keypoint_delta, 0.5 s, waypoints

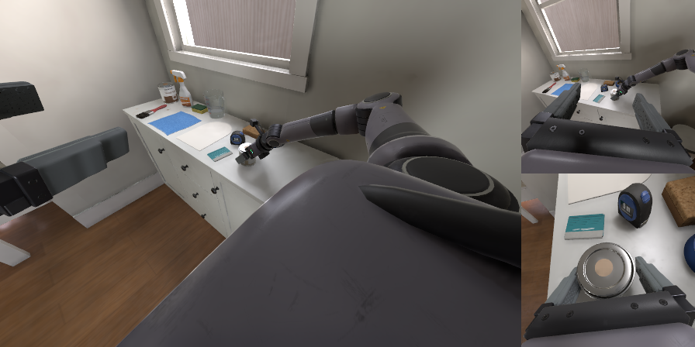R -58 455 612, -53 72 45, 64 0 77, 94. L -194 80 164, 26 16 95, 90 32 -30, 94. Camera 1291, 0 68 73, 100 0 0

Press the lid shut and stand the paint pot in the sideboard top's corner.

R499498500522500523478500473 L500502501485496504518508496
